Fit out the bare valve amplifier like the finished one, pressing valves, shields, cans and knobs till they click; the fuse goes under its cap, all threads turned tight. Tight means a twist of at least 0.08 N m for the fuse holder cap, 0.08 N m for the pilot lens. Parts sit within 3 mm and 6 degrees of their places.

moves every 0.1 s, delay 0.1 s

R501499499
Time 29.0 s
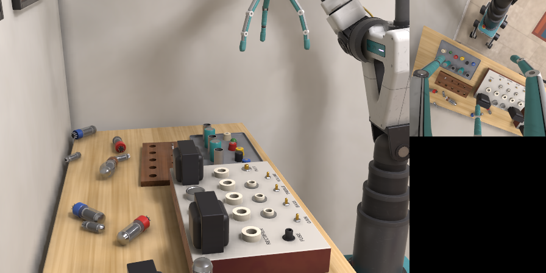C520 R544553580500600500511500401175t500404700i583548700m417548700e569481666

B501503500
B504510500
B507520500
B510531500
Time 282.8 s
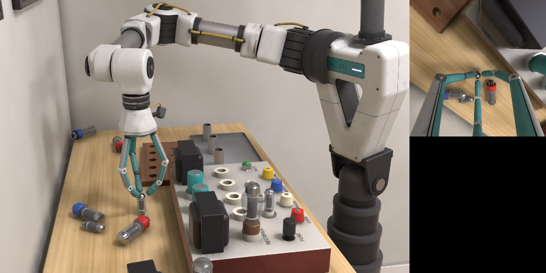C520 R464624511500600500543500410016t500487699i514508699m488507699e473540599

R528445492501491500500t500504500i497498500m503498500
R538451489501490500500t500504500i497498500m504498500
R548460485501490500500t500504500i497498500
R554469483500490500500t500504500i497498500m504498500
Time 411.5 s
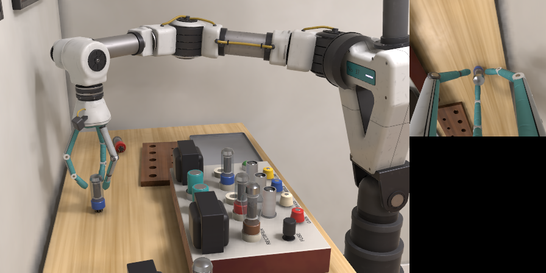C520 R437622515499600500420500560041t500473699i524514700m477513700e490549588

Rt500505500i495497500m505497500
Rt500505500i495497500m505497500
Rt500505500i495497500m505497500
R501498499t500505500i499500500m501500500
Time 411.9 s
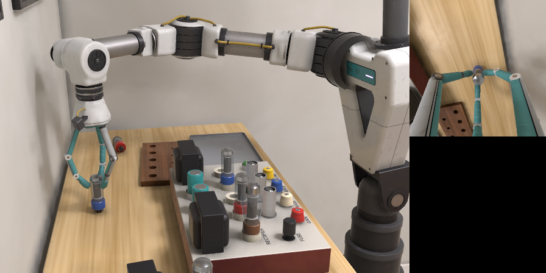C520 R437622515499600500420500560028t500480700i518510700m482510700e490549588

R501494499t500502499i495498498m505498498
R502488499t500507497i488494495m512494495
R505475498t500511496i481489493m519489493
R511464497500501500500t500513496i481489493m520489493
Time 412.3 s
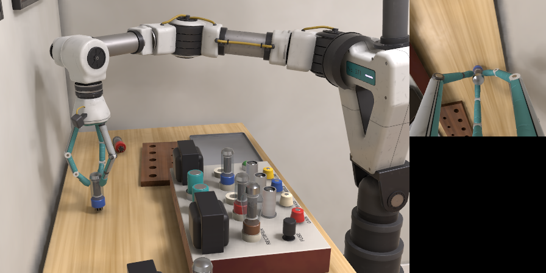C520 R437620515500600500420500560025t500482699i517510699m483509700e490549588

R524457494500502500500
R537456491501503500500i481490493
R548460488501504500500i481491493m519490493
R553464486500504499500e505481507
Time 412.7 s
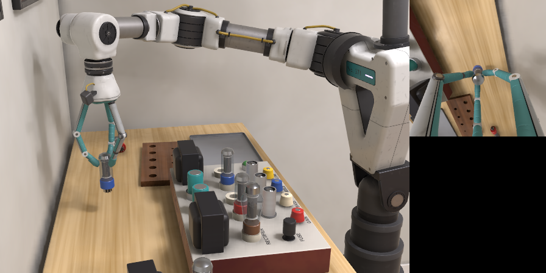C520 R446606513499600500421500562024t500482699i517509699m483509700e491542589

R556468486500504499500
R557471486500504499500
R558474485501504499500
R559476485501504499500
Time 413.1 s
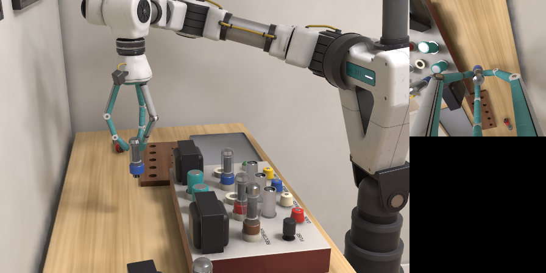C520 R465595508499600500425500566024t500482699i517509699m483509700e493536592

R561479485500504499500
R561481485500504500500e503487495
R562486485500504499500e503486491
R562489484500503499500
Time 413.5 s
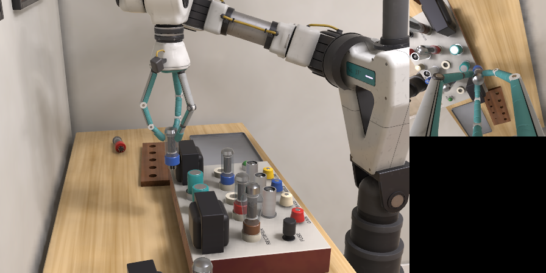C520 R485588503499600500428499569024t500482699i517509699m483509700e494531590

R562496484500504499500
R561502485500504499500
R556515487500504499500
R546526488500503499500
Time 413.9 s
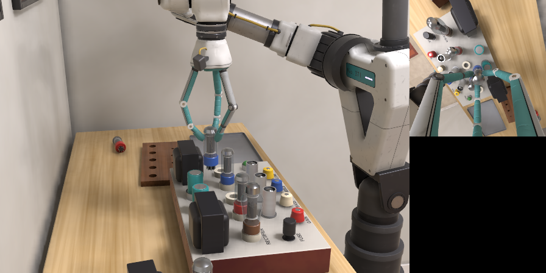C520 R507587498500600500431500573024t500482699i517509699m483509700e494526585

R530529492
R516524496500502499500
R507514499
hold
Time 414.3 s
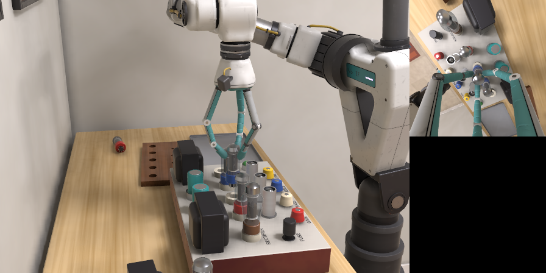C520 R516597495500600500433500574024t500482699i517509699m483509700e493529580

hold
Rm520491493
R501499499
hold
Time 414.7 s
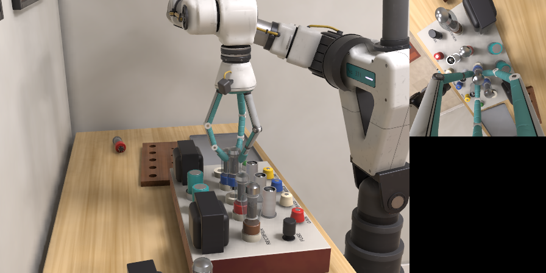C520 R517598495501600500434500575024t500483699i517509699m483509700e492530580

R501501499501500501500
R502505498502500501500
R502508498502500501500e501499495
R502511498502500501500
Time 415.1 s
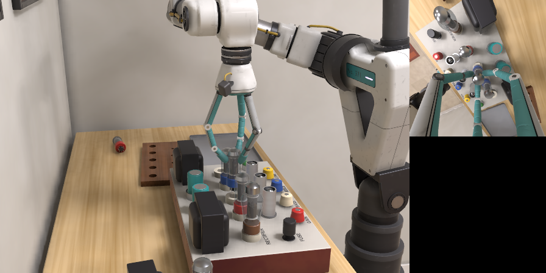C520 R517599495500600501434499575024t500483699i517509699m484509700e492530579

R502511498
R502510499
R501509499i480492493
R501508499
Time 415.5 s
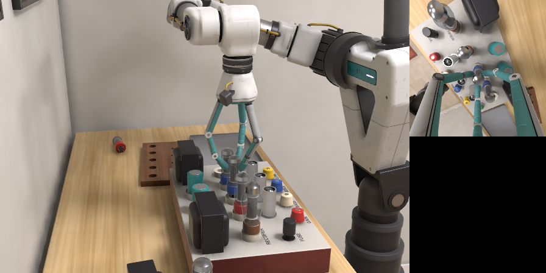C520 R517603495499600503434498575024t500483699i517509699m484509700e492530578

R501507499
hold
hold
hold
